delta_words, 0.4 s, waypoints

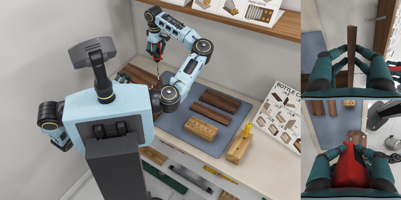R -29 806 1162, 1 100 -1, -61 0 -79, 16, tips 19 -16 129, 19 16 130, -19 18 130, -19 -18 129. L -221 991 1199, 57 -4 82, 5 -99 -9, 8, tips 19 13 130, 19 -12 130, -19 -12 130, -19 12 130. Base. Camera 1291, -6 71 71, 100 8 0

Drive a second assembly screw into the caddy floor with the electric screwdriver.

R left 1 down 11 near 1 tipaway 0 close 15t498528484i504459471m503454461r503546461 L up 1 tipaway 0 close 8t500471483i500543461m500542468r500456460 B500500500
